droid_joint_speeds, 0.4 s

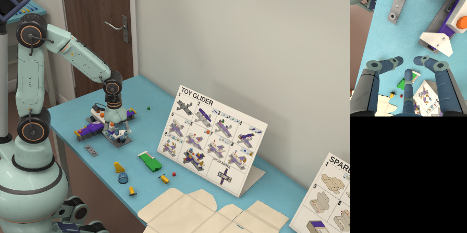R joints 28 -8 135 8 43 -35, 244 -134 97, 0 0 -100, 100 1 0, 25, tips 0 -21 146, 18 10 146, -18 10 146. Torso joints 157. Base. Camera -535 -1522 1300, 50 65 -57, 79 -61 0

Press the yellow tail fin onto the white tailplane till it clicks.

[0.34, 0.07, 0.02, 0.10, -0.05, -0.55, 0.81, 0.000, 0.000, 0.000, 0.000, 0.000, 0.000, 0.000, 0.000, 0.000, 0.000, 0.000, 0.000, 0.000]
